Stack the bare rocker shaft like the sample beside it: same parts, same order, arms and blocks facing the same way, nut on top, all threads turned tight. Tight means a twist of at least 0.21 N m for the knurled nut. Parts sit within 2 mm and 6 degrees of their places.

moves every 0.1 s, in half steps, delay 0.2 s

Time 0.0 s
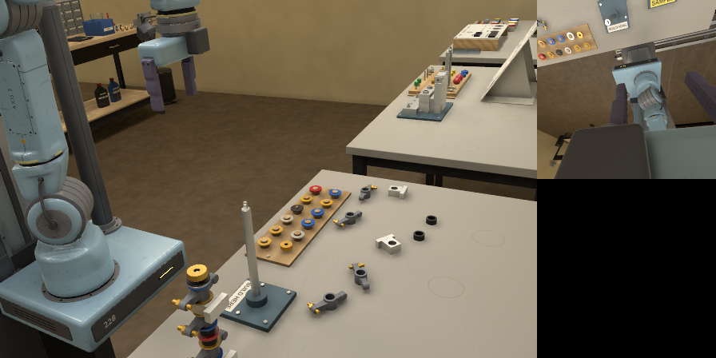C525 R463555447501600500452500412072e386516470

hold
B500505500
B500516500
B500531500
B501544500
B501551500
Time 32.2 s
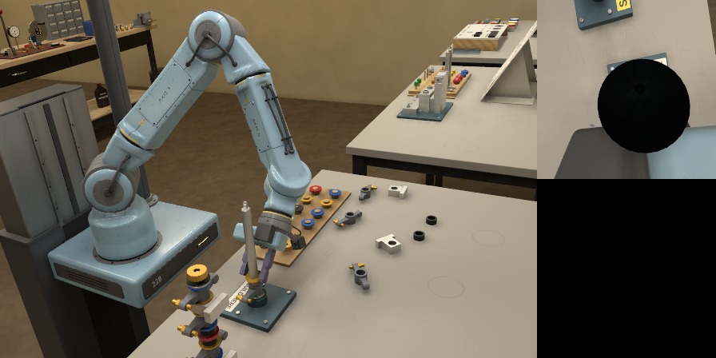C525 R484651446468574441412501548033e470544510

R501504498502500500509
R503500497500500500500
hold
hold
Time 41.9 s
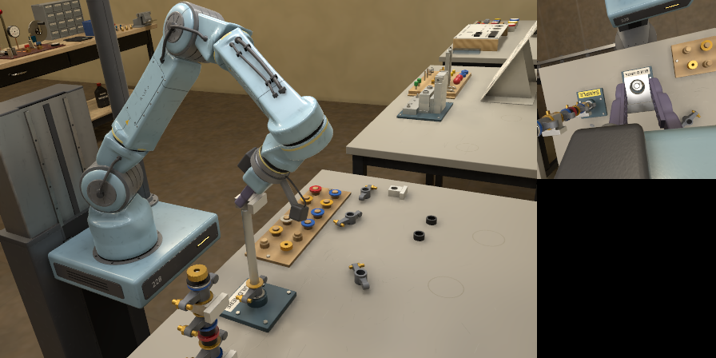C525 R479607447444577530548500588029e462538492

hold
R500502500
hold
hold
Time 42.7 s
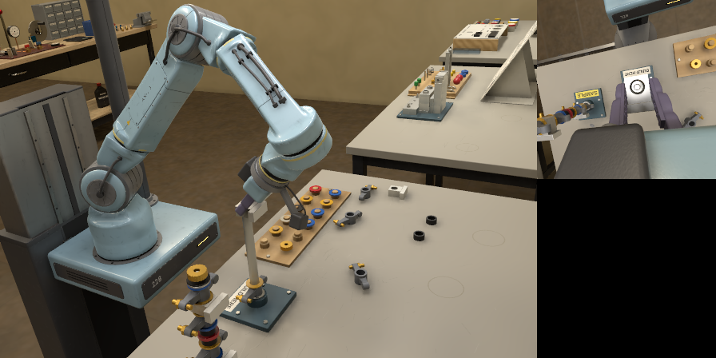C525 R478612447444577530548500588029e463539492

R500568500
R500570500
R500572500
R500570500
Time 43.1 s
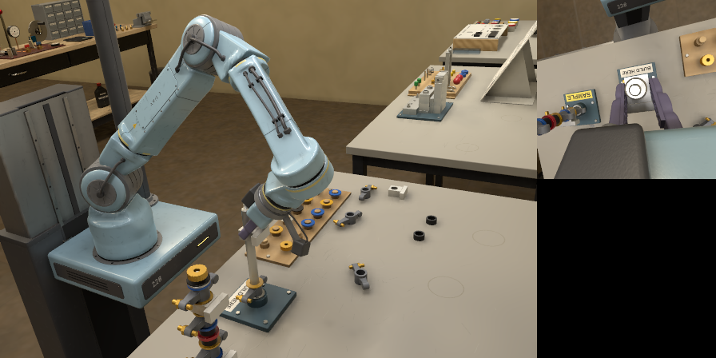C525 R479625447444577530548500588029e469545491

R500570500
R502568500
R500560500
R500548500
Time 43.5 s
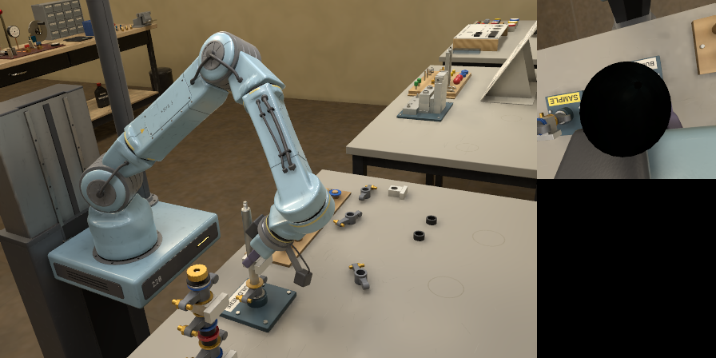C525 R479641447444577530548500588029e477553490

R500526500
R500510500500500500510
R499502496500500500508
hold
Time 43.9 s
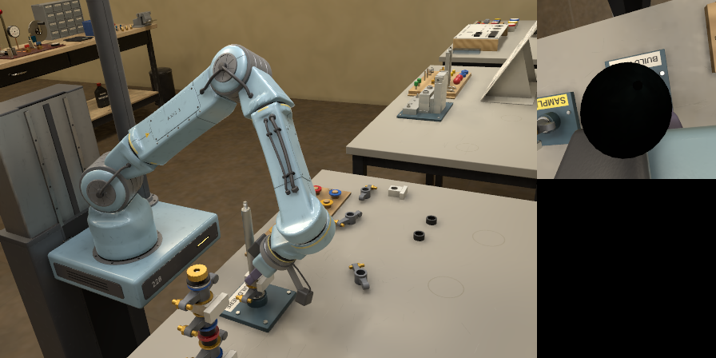C525 R479649447444577530548500588029e481559489

R499500496
hold
R500500500
hold
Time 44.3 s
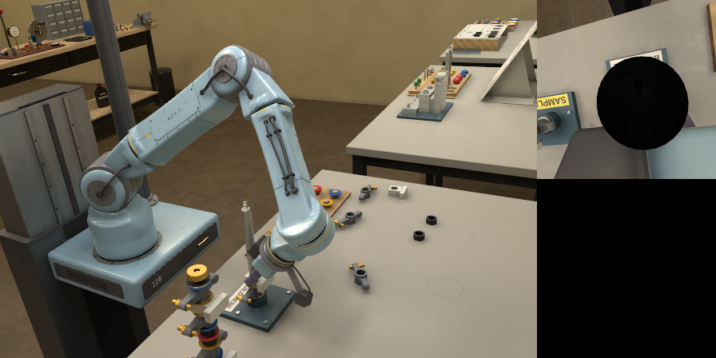C525 R479650446444577530548500588037e481560488

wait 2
R509488496
R520472491
R536460487500498500500
R549456492500492500506
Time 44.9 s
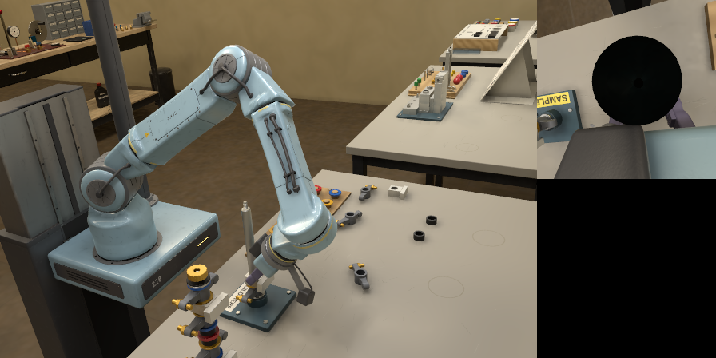C525 R480648445444577530548500588037e481559488

R564470515500486500500
R573488543500480502500
R565502568500476502500
R550506584500474502500e508500558
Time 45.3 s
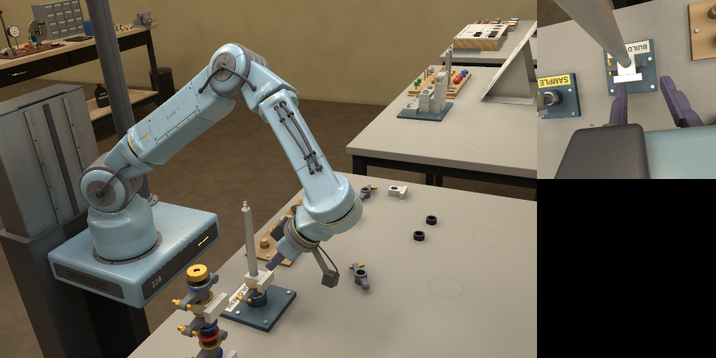C525 R492640446442577526541500591043e481559489

R534508594500472502500e502494564
R527510598500472502500
R525512597500472500500
R528514594500472500500
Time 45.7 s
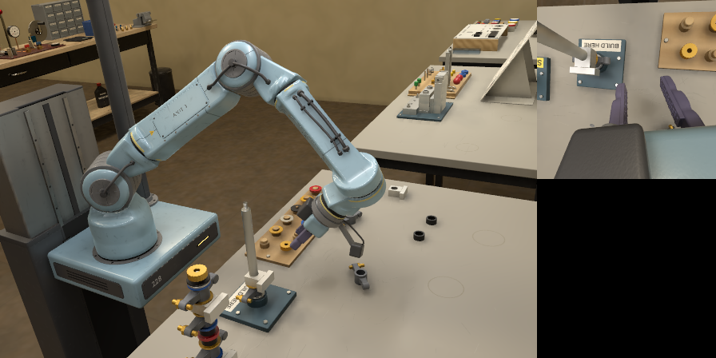C525 R502642465437576514522501598043e483559501

R536516592500472502500
R540518591500474502500
R540518593500474502500
R540516591500474502500
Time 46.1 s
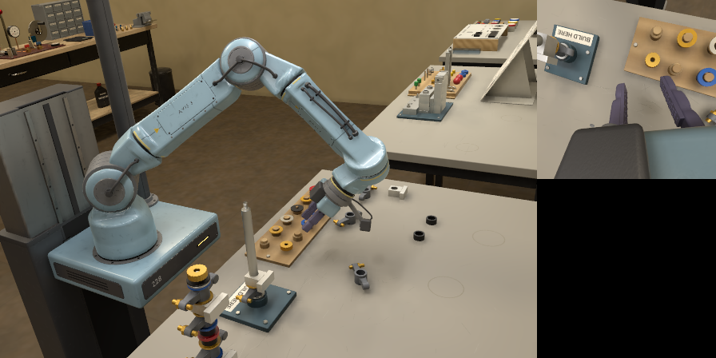C525 R509645486435576500501501600043e483560516

R535520590500478500500
R529526592500482500500
R515528575
R505528550
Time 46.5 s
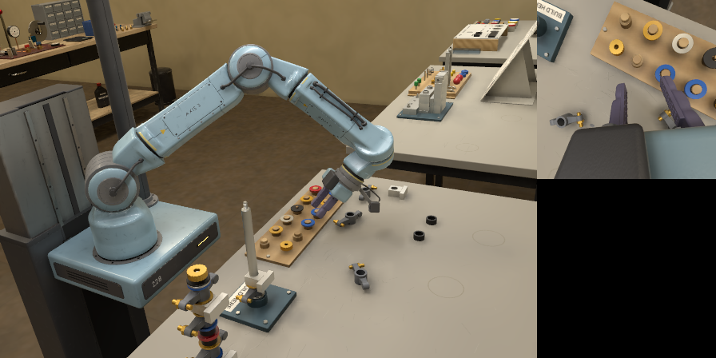C525 R517649506435575488483501599043e484566528

R500518523500500500500
R500506508
hold
hold
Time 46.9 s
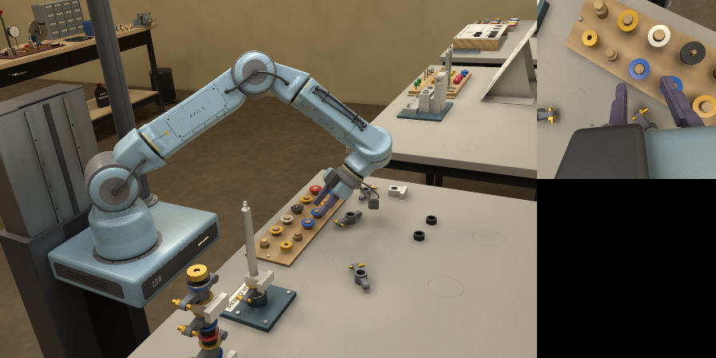C525 R518654516435575486480501598043e485571535

hold
R483518498
R468534496
R466536496
R474528494
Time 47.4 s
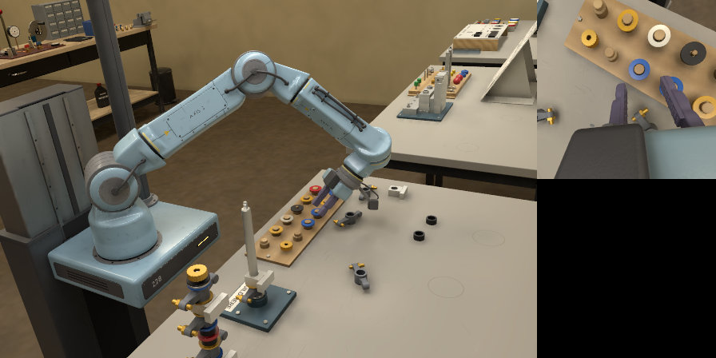C525 R517655515435575486481501598043e485571535

R483518498
R492508502
R496504501
hold
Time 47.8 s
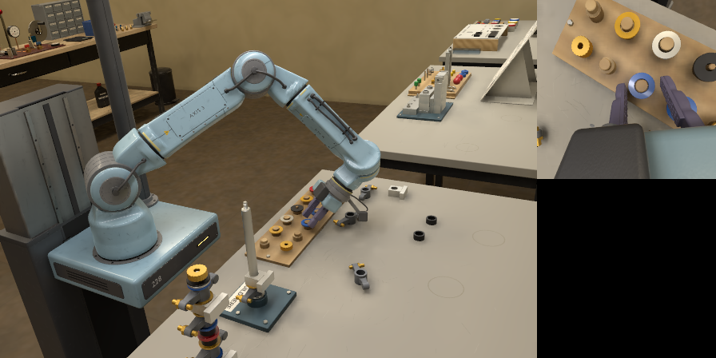C525 R511661515435575486480501598043e484571537

R500500500
R500500502500500500483
hold
hold
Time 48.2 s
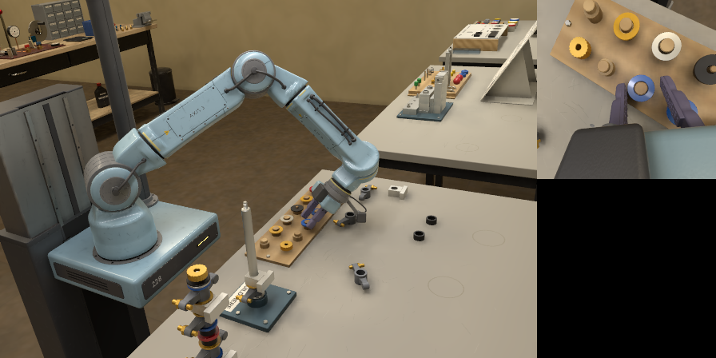C525 R511662515435575486481501598043e484571537

hold
hold
hold
R500484500
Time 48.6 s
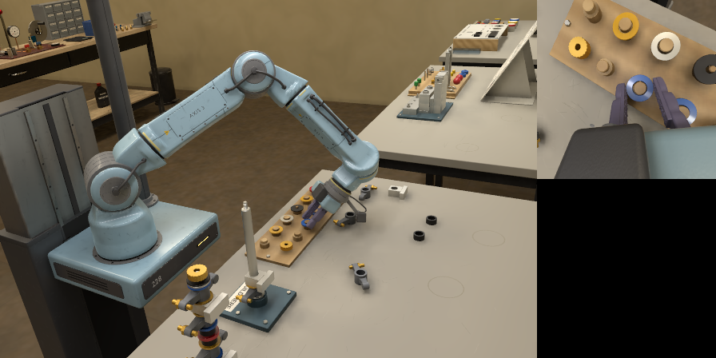C525 R511662515435575486480501598034e484571537

R499466496500498500500
R494446483502494500500
R488432468500488500500
R478428448500482500500
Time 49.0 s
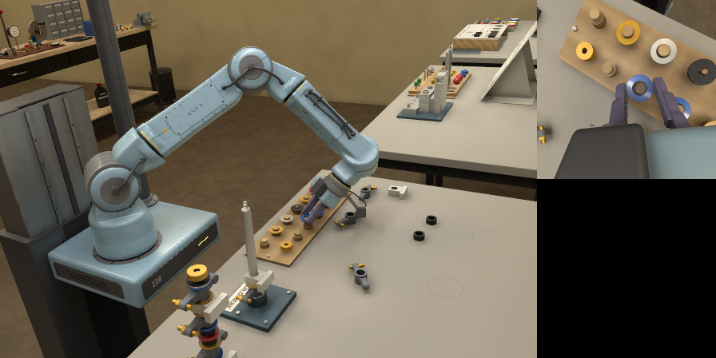C525 R510657514435575486479501598034e483569537

R471432435500476500500
R469436425498472500500e462440471
R470436421499470502500e459442469
R470438423500470502500
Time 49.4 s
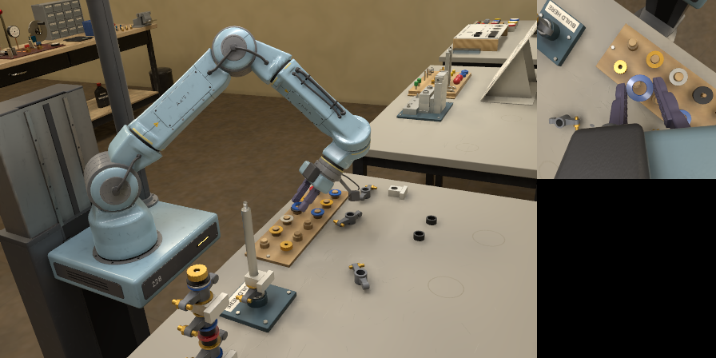C525 R505642502439575477465500594034e476557533

R470436423500468500500
R470436423498468500500
R472436422498468500500
R470436423498468500500
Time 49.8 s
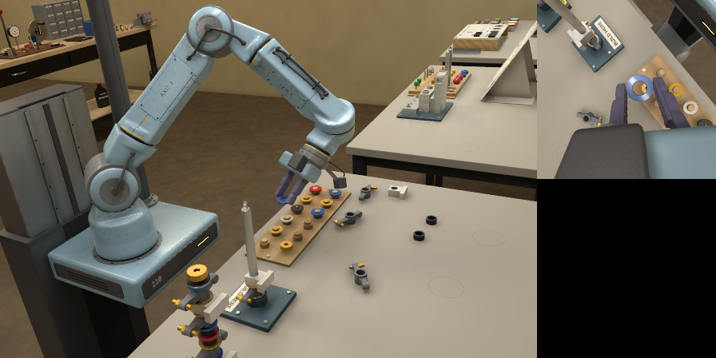C525 R498628485446575463444500583034e466544527

R468436423500468500500
R473438424500468500500
R472438422498470500500
R472446421498472500500
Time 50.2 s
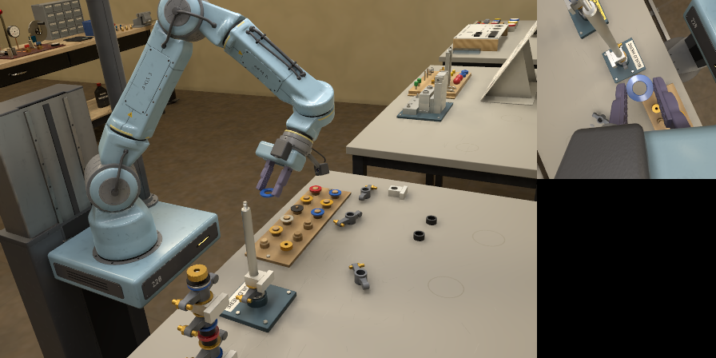C525 R492614469456575451426501567034e453533521

R472458421500476500500
R475482432500482500500
R481500449498488500500
R491506473498494500500
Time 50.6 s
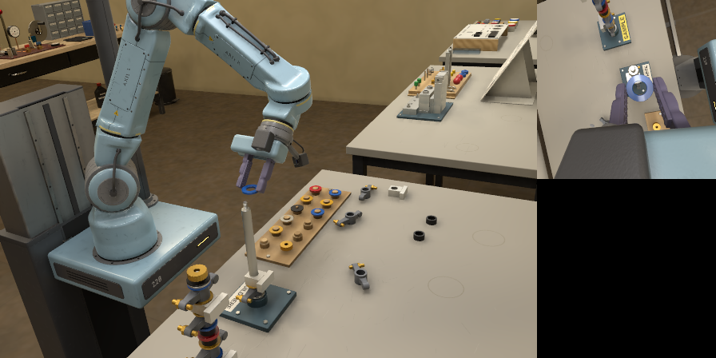C525 R485604452466575443414501552034e441525513

hold
hold
hold
R500500500
R500508500
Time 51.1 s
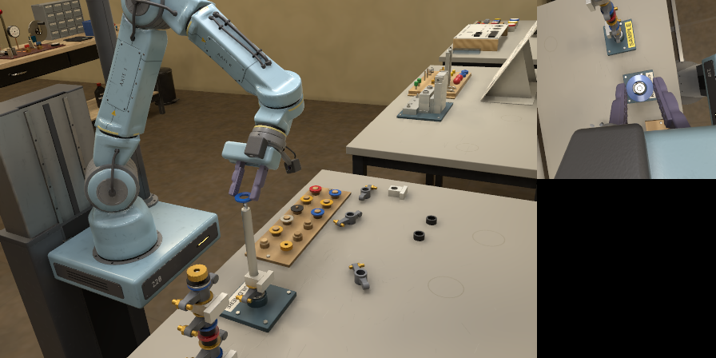C525 R484605447469574441412501548034e439524511

R500522500
R500528500
R498522500
R498516500
R500514500
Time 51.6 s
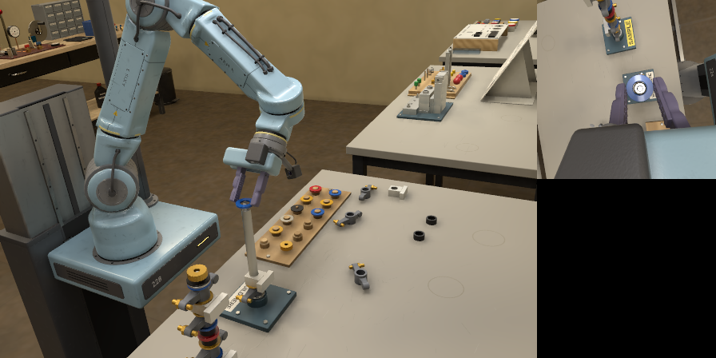C525 R484609447468574441412501548034e442525511

R502510500
R500506500500500500490
hold
hold
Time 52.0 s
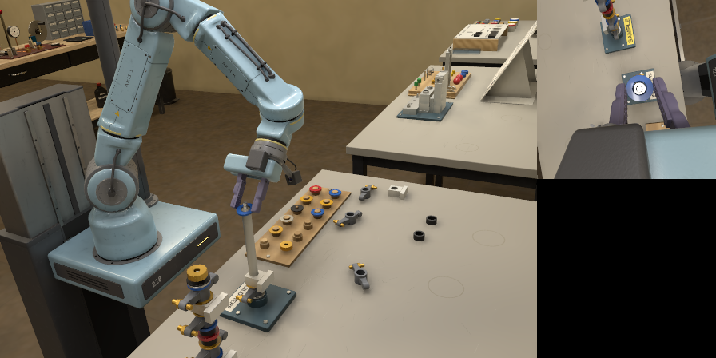C525 R484612447468574441412501548034e444526511

hold
hold
R500516498
R500534500
R500554498
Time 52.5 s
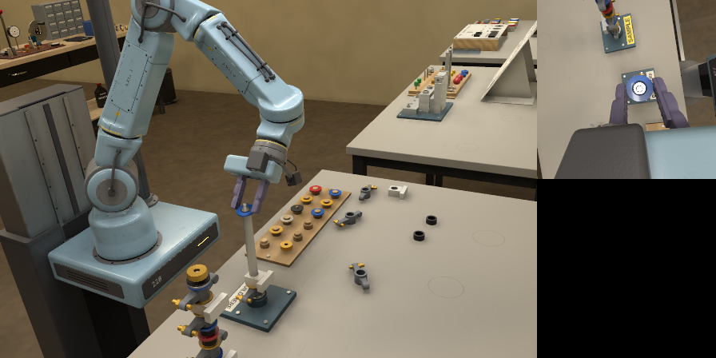C525 R484612447469574441412501548033e444526511

R500568500
R500574500
R500576500
R500576500
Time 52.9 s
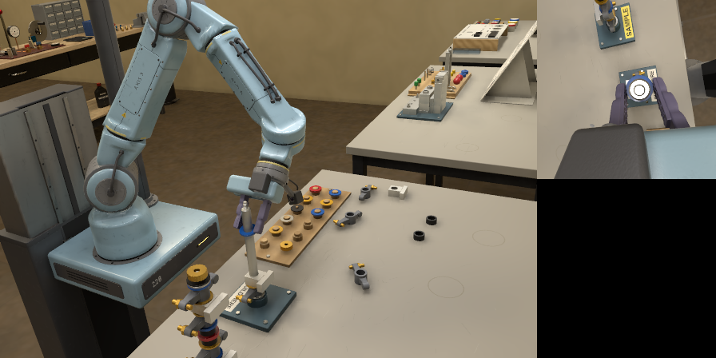C525 R484624447468574441412501548033e451530512

R500572500
R500564500
R500550500
R500530500
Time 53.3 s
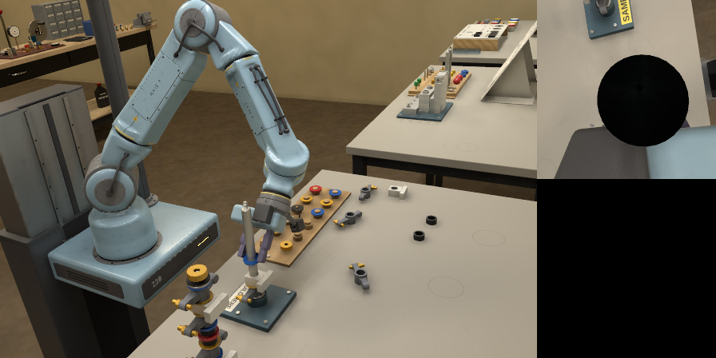C525 R484641447468574441412501548033e463539513

R500512500502500500510
R501502498502500500509
R503500497
hold
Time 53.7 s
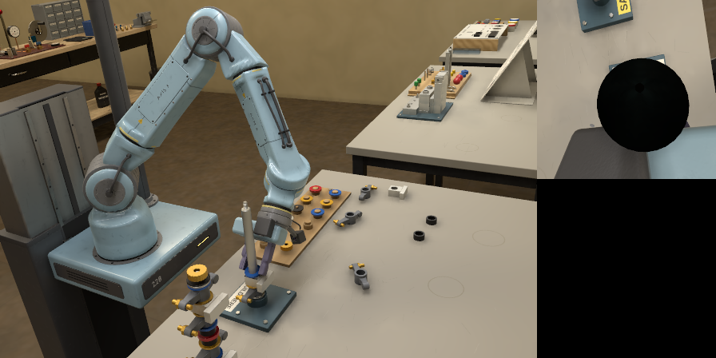C525 R484646447469575441412501548035e468543513

hold
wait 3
R504488509
R512474522
R522464538
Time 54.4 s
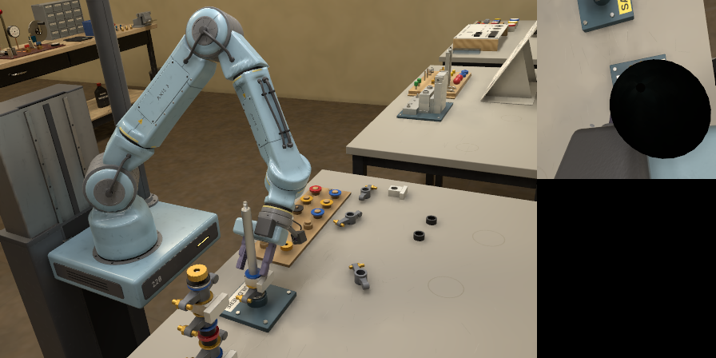C525 R484646446469575441412501548042e468543513

R531462550500502500492
R544476567500504500500
R553496579500506500500
R558512582500506500500
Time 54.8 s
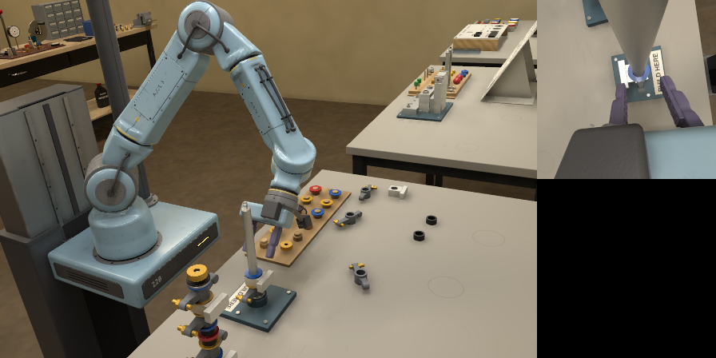C525 R489639454468575442413501549041e463539516

R558518582500506500500
R560520582502506500500
R559518580502506500500
R559516580501508498500
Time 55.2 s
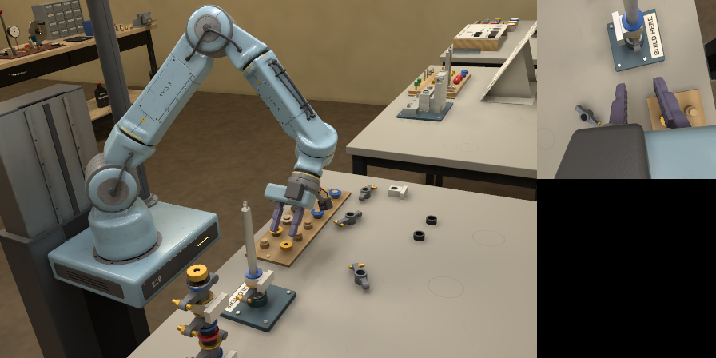C525 R501640472466575443415501552034e467544524

R561516579501508498500
R563516579502506500500
R561516577500506500500e531548523
R564516581500506500500
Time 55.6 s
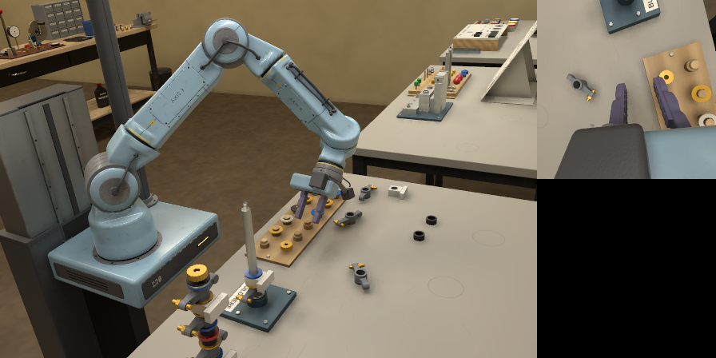C525 R514644490464576446418501557034e473553532

R565516578502506500500
R565516578501506498500
R563514577500506498500
R562518575500506500500
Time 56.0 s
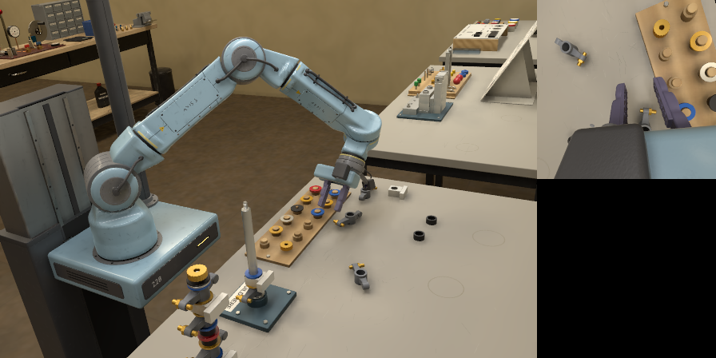C525 R528647507461576448421501561034e480565537

R561522569502506500500
R546528552
R527532532
R512522515
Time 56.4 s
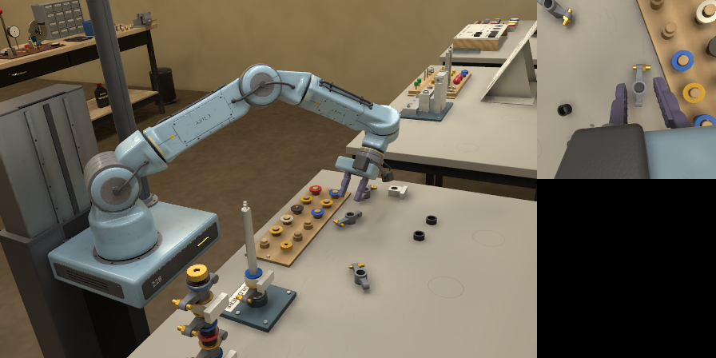C525 R542650524459577451424501565034e487582541

R505508503
hold
hold
hold
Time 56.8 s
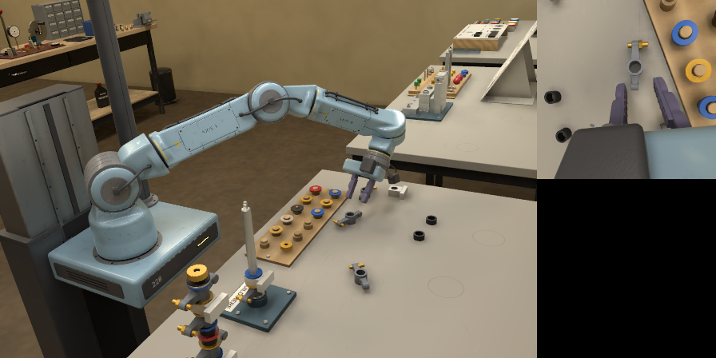C525 R546655529459577451424501565034e490591542

hold
hold
R502498500
hold
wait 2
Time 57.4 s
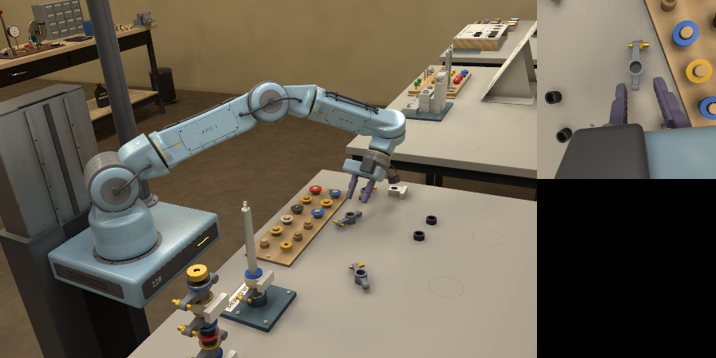C525 R546655529459577451424501565034e490591542

R489520488
R478538477500502500500
R477540475
R483530482
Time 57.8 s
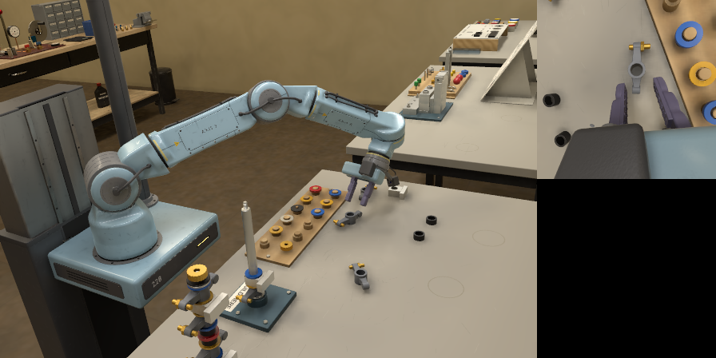C525 R544658527459577451424501565034e490590542

R489520490
R493510496
hold
hold
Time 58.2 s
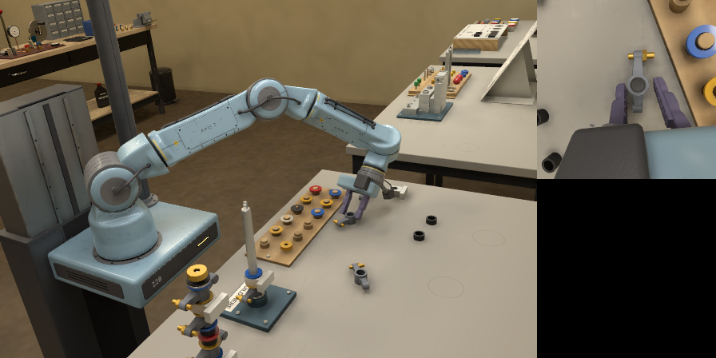C525 R541664523459577451424501565034e490589542

hold
R500500500500500500483
hold
hold
hold
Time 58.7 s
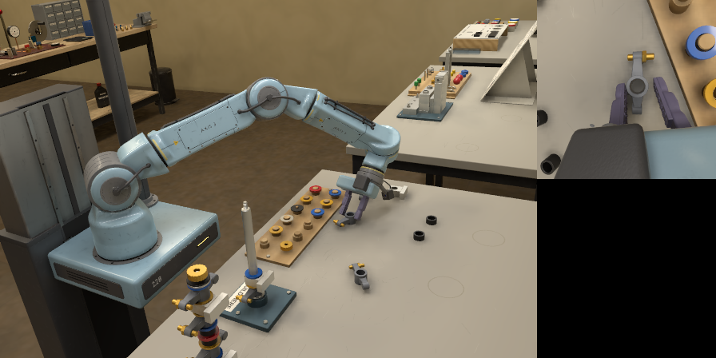C525 R541664523459577451424501565033e489588542

hold
hold
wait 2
R500484500
R498466499
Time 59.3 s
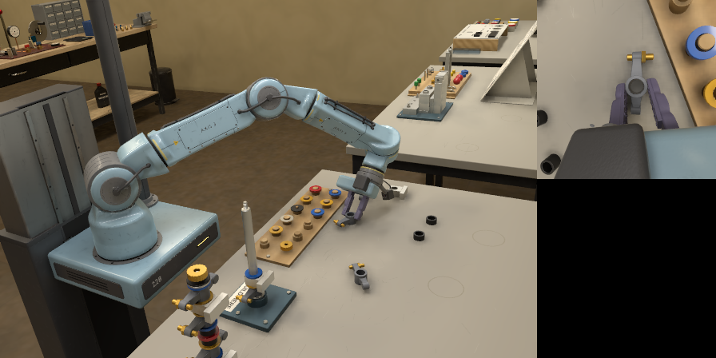C525 R541664523459577451424501565026e489588542

R488446486500498500500
R478432470498496500500
R465430453500494500500
R454434441500492500500
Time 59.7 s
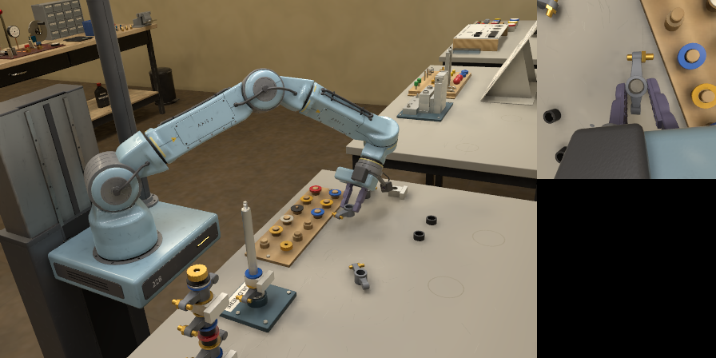C525 R539655521459577451424501565026e487583542

R448438435500490500500e458410473
R449442437498490500500
R448442433498490500500
R448442433500490502500
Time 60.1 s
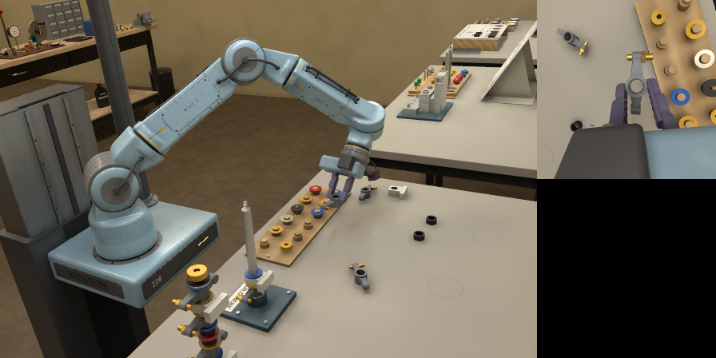C525 R529642508463577448419501559026e479564538

R450442434500490502500
R452440434500488500500
R453438436500488500500
R451438436498490500500
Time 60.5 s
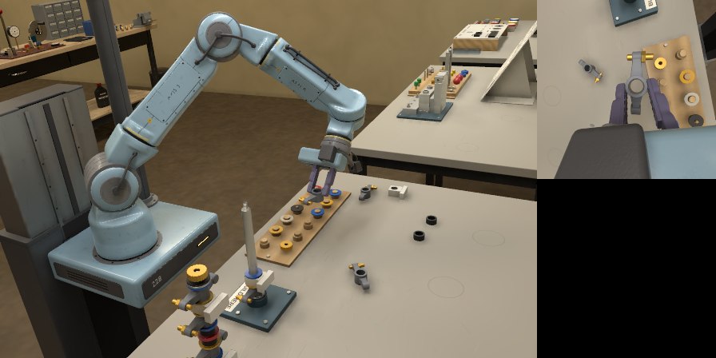C525 R518629493467577445415501552026e468548532

R453438436498490500500
R453436436500488500500
R452438434500488502500
R452440434499490502500
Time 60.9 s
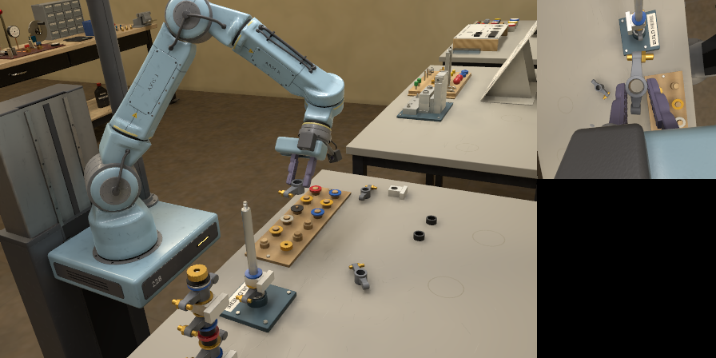C525 R507616479473577443411501545026e455535524

R450446434498490500500
R447452429500490500500
R442468426500492500500
R442484426500492500500
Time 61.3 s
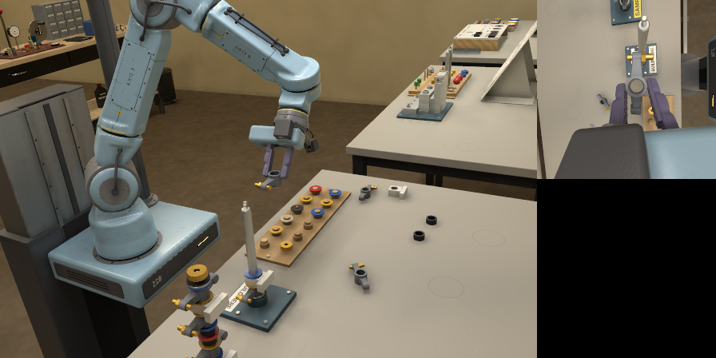C525 R496603464477577440407501537026e441526516

R452500440
R467510459
R484508479498500500500
R494502493
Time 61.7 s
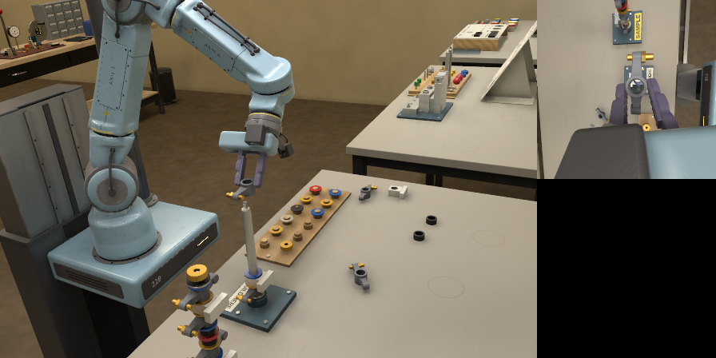C525 R485601450480577440405501533026e431521509

hold
hold
hold
R500512500500498500500
R502526500500496500500
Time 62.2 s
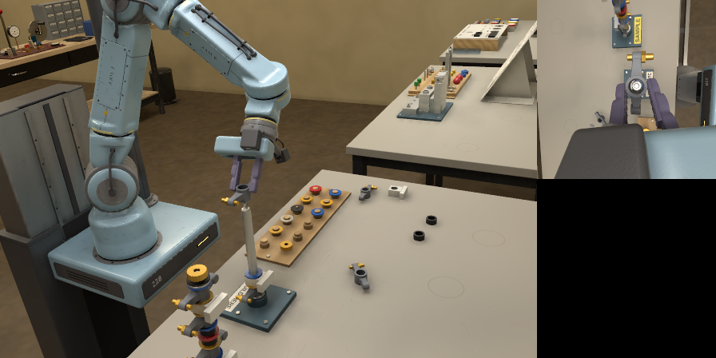C525 R483602448480577439405501533026e430521508

R502526500500496500500
R500518502
R500512500
R500512500
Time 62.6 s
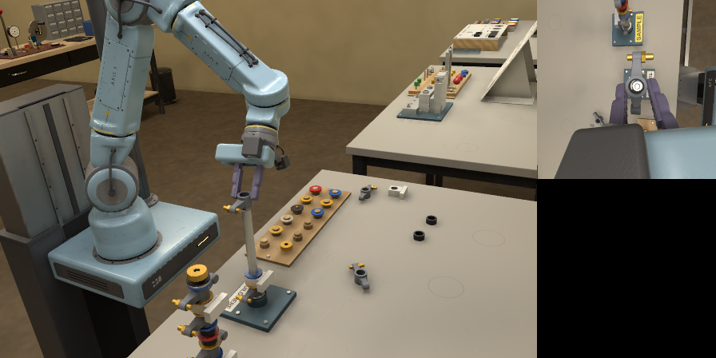C525 R484606448481577439405501531026e433522508

hold
hold
hold
R500516500
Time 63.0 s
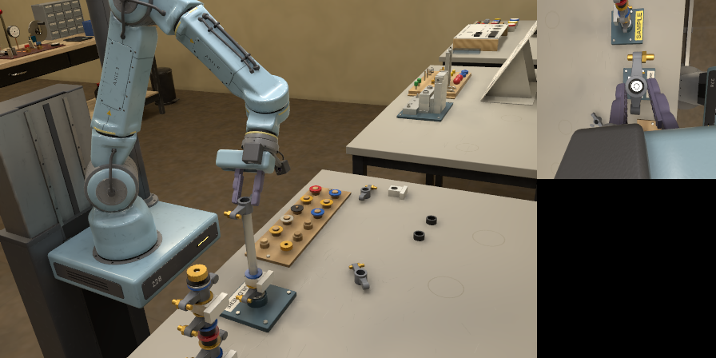C525 R484609448481577439405501530026e434522509

R500534500
R500554500
R500564500
R500572500
